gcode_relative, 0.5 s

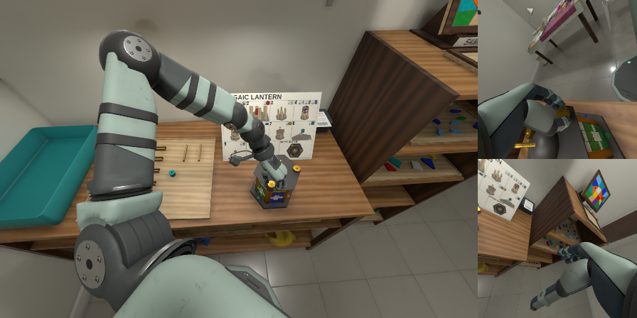R 404 -251 422, 1 0 -100, 100 0 1, 81, tips 13 -10 103, 18 89 104, 3 90 105, -11 90 102. L 415 110 168, 1 -1 -100, 9 100 0, 17, tips 13 -24 104, 20 -54 105, 5 -55 105, -9 -36 47. Base. Head 33 53. Camera 117 41 683, 51 33 -80, 55 -84 0

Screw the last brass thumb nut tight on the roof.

T1 G91 G1 X0.2 Y-0.8 Z-0.2
T2 G91 G1 X0.3 Y0.6 Z0.0 A-0.4 B0.1 C-56.1 S2.6
